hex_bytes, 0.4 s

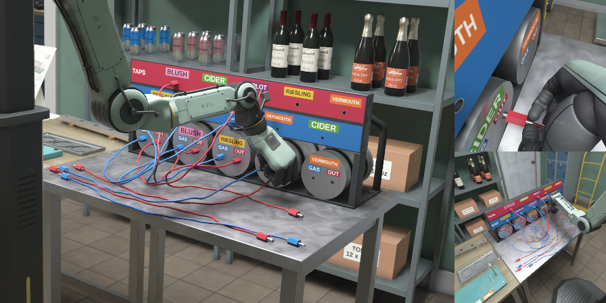R 164 510 1694, 2 85 52, 79 31 -53, 0, tips 22 44 129, 24 69 130, 8 53 89, -13 48 80. Base. Camera 558, 2 25 97, 100 -7 0

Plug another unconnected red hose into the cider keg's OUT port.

8D17F2833800800800FF27F78257F37FE7EF7F08008008008008007F27FC8007FE
